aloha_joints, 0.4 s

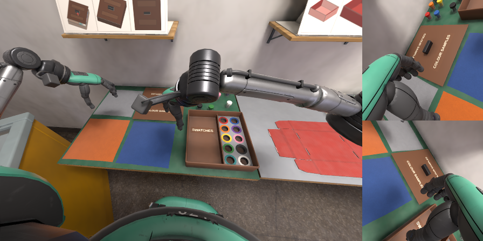R joints 85 26 -78 125 54 -84 61, 369 74 257, 0 0 -100, 81 59 0, 75, tips 15 4 125, 21 93 126, 4 95 125, -12 95 122, -28 96 107. L joints 8 60 16 108 80 -81 -24, 452 388 225, 0 1 -100, -82 57 1, 82, tips 15 1 124, 21 -97 126, 4 -95 125, -12 -96 121, -28 -96 107. Torso joints 272. Base. Head 8 46. Camera 120 11 559, 62 10 -78, 14 -99 -1
[0.135, 1.046, 0.284, 1.890, 1.390, -1.422, -0.411, 0.86, 0.015, 0.001, 0.124, 0.021, -0.097, 0.126, 0.004, -0.095, 0.125, -0.012, -0.096, 0.121, -0.028, -0.096, 0.107, 1.485, 0.447, -1.359, 2.184, 0.946, -1.460, 1.060, 0.78, 0.015, 0.004, 0.125, 0.021, 0.093, 0.126, 0.004, 0.095, 0.125, -0.012, 0.095, 0.122, -0.028, 0.096, 0.107, 0.272, 0.000, 0.000, 0.000, 0.140, 0.803]

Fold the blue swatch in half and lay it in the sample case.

[0.267, 0.993, 0.050, 1.794, 1.428, -1.390, -0.641, 0.75, 0.015, -0.006, 0.125, 0.021, -0.091, 0.126, 0.004, -0.091, 0.125, -0.012, -0.092, 0.121, -0.028, -0.093, 0.108, 1.406, 0.389, -1.447, 2.124, 0.894, -1.276, 0.869, 0.75, 0.015, 0.008, 0.125, 0.021, 0.091, 0.126, 0.004, 0.092, 0.125, -0.012, 0.092, 0.122, -0.028, 0.094, 0.108, 0.272, 0.000, 0.000, 0.000, 0.141, 0.803]
